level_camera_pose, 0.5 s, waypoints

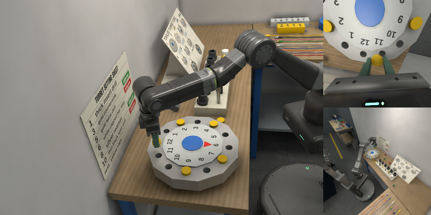R -123 763 817, 0 100 0, 9 0 -100, 32. Base. Camera 895, -8 60 80, 99 13 0
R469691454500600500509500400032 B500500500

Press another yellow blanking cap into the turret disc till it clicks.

R469696449500600500509500400018
